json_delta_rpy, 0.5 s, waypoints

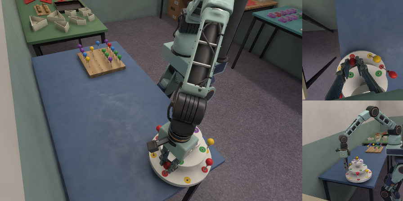R 416 435 115, 4 -2 -100, 21 -98 3, 24. Base. Camera 648 637 701, -40 -59 -70, -86 51 7

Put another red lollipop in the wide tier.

{"arm": {"position": {"x": 0.0, "y": 0.2, "z": -0.3}, "rotation": {"roll": 0.0, "pitch": -0.1, "yaw": 0.0}, "grip": 0.29}, "base": {"forward": -0.1, "left": 0.0, "turn_left": 0.0}}
